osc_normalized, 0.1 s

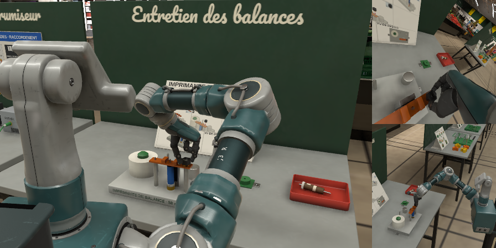R 582 -118 142, 1 0 -100, 34 -94 0, 12, tips 10 28 124, 16 65 125, 7 45 62, -10 43 56, -22 42 51. Base. Camera -319 -221 572, 94 11 -33, 11 -99 0

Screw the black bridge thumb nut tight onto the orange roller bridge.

[-0.002, 0.000, 0.001, 0.000, 0.000, 0.084, 1.00, -0.062, -0.113, 0.031, -0.013, 0.094, 0.031, 0.000, 0.000, 0.000, 0.000, 0.000, 0.000, 0.000, 0.000, 0.000, 0.000, 0.000, 0.000]
